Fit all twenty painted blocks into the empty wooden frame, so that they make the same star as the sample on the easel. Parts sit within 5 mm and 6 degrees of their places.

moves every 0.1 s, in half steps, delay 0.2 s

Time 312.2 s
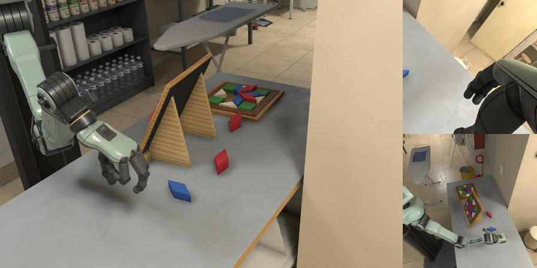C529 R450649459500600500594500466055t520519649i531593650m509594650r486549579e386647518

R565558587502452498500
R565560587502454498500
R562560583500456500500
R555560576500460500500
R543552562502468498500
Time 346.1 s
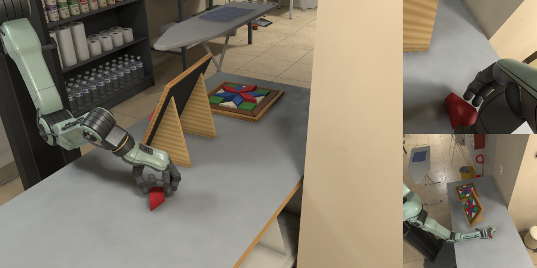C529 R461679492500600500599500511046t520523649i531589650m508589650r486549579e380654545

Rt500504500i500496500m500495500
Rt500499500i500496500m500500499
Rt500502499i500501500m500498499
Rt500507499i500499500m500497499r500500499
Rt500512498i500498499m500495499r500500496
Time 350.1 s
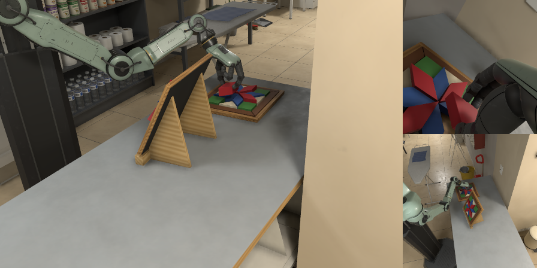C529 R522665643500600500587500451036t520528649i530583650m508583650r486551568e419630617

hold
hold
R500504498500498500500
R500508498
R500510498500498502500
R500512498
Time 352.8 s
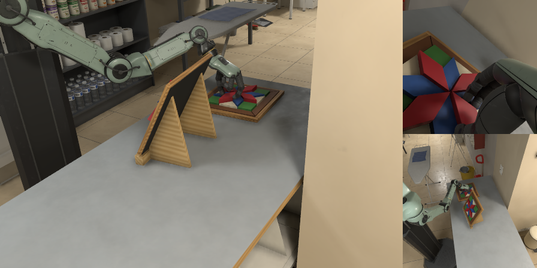C529 R522675643500600500588500452040t520526649i530585650m508585650r486551568e417632616

Rt500498500i500503500m500503500r500499507
Rr500499507
Ri500499500r500499505
Rr500499504
hold
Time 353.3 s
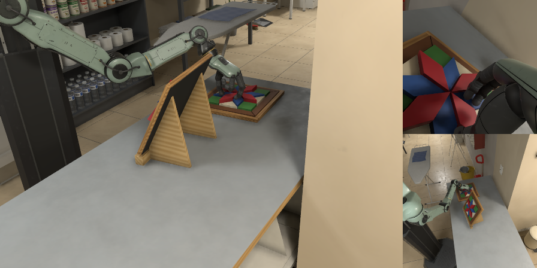C529 R522675643500600500588500452050t520521649i530591650m508591650r486549577e417632616

hold
R500474500t500497500i500504500m500504500
R500446498t500493500i500507500m500507500
R499418496500496500500t500490500i500510500m500510500
R495402491500492500500m500507500
R493390481500482500500t500496500
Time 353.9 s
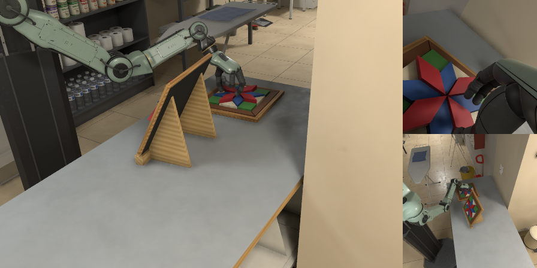C529 R522669643500600500588500452056t520519649i530594650m508594650r486548580e418631616

R487386470500472500500
R481394454500460502500
R475410441500448502500
R474438435500442502500
R474466437500444502500
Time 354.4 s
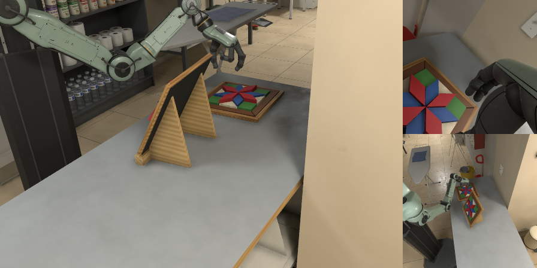C529 R519641637501600500596499472070t520512649i530601650m508601650r486548580e421630612

R478494448500454502500
R486512463500466502500
R493512481500482502500
R497504493
hold
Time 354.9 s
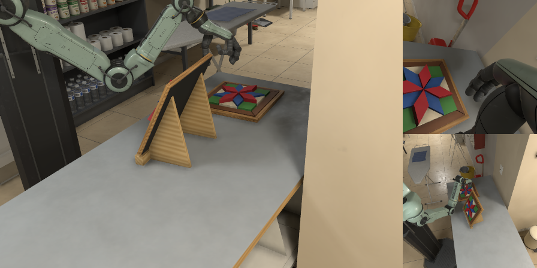C529 R512633622501600500598499518070t520512649i530601650m508601650r486548580e422634598

hold
hold
hold
hold
hold
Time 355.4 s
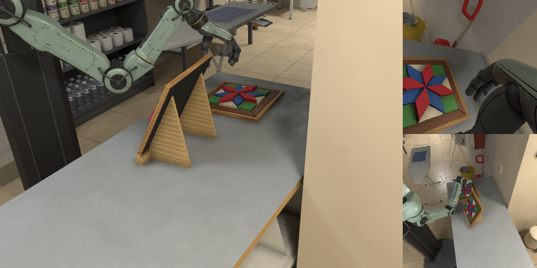C529 R512633621500600500598500520070t520512649i530601650m508601650r486548580e422634597

hold
hold
hold
hold
hold
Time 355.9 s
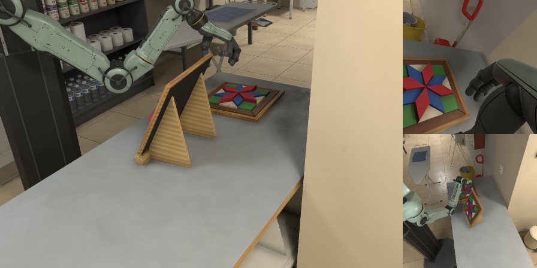C529 R512633621500600500598500520070t520512649i530601650m508601650r486548580e422634597

done
